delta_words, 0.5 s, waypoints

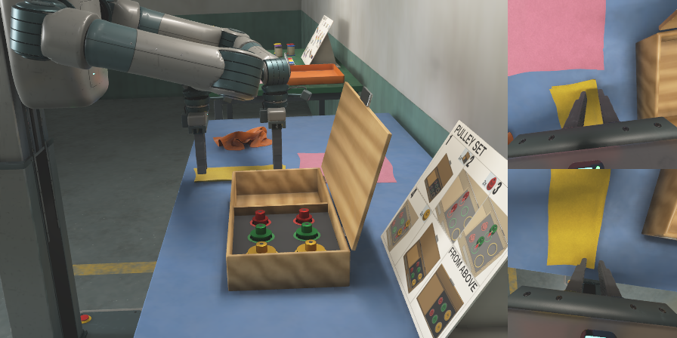R -167 531 1535, 0 100 0, 3 0 -100, 29. L 46 530 1546, 0 100 0, 0 0 -100, 28. Base. Camera 1379, -1 33 94, 100 4 0

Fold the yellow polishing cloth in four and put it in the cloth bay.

R right 17 up 26 near 20 tipaway 1 ccw 22 tipright 2 open 8 L left 19 up 26 away 62 tipnear 1 cw 22 tipright 2 open 6 B500500500
